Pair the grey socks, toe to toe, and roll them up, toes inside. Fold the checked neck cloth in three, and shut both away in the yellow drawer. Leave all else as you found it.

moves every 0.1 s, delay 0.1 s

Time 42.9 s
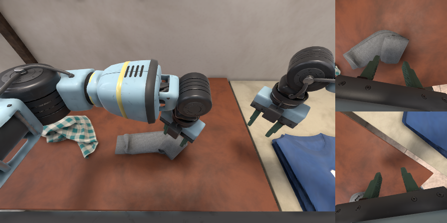C549 R572598317501600500571499430046e632529270 L507607313486598511580518442055e437550304 E500550

L511534495500507500500e510515498
L505527498
L501525499
L500523499500500499486
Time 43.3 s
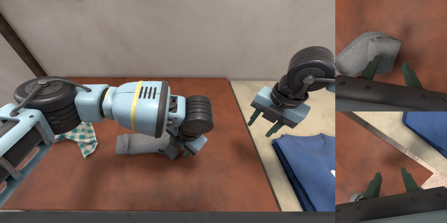C549 R572598317501600500571499430046e632529270 L511621311486598511575517436055e441556303 E500550

L498513501
L497504503500500500481
L496500503
L496500503500500500490
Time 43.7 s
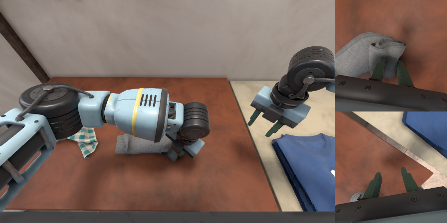C549 R572598317501600500571499430046e632529270 L510626312487599511575517436028e441560303 E500550

L496501504500500500490
L496501504500500500491
L496501504500500500491
L496500503500500500495
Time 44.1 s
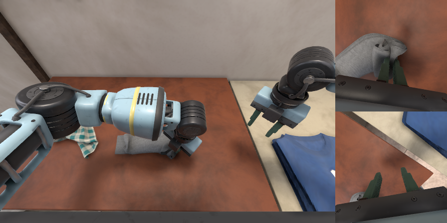C549 R572598317500600500571499430046e632529270 L509626313487598511575517436010e439560303 E500550

L496499503500500500495
L497498503499498499500
L497493503496491491500
L496489503494482483500
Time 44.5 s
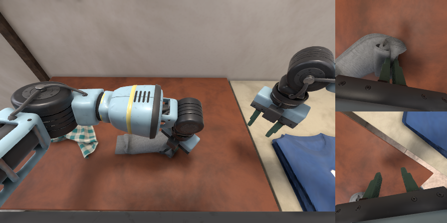C549 R572598317500600500571499430046e632529270 L507625314489599510577514438007e438559303 E500550

L495486504493478479500e459507494
L496485504492478479500e459508492
L497485505492479479500e461510489
L496486504492478479500
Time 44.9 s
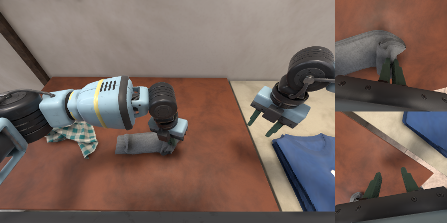C549 R572598317500600500571499430046e632529270 L506618316519598500592482465007e422562300 E500550

L494485505493480479500
L492488505493483478500
L488492503495487478500
L483498502497492478500
